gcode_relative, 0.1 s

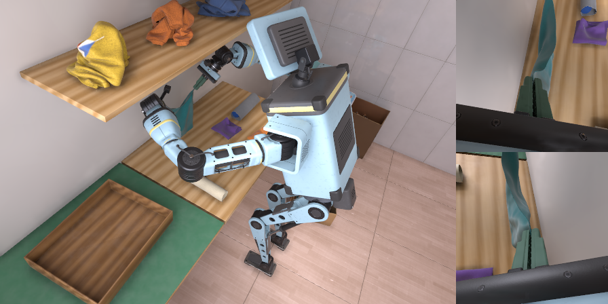R 615 0 278, 35 57 -74, 90 1 43, 2. L 617 236 275, 29 -70 -65, -91 0 -41, 2. Base. Camera -139 1115 1149, 31 -65 -69, -85 -51 10

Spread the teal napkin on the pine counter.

T1 G91 G1 X1.1 Y-0.3 Z-0.4 A0.0 B0.0 C0.0 S0.1
T2 G91 G1 X1.8 Y0.1 Z-0.1 A0.0 B0.0 C0.0 S5.2
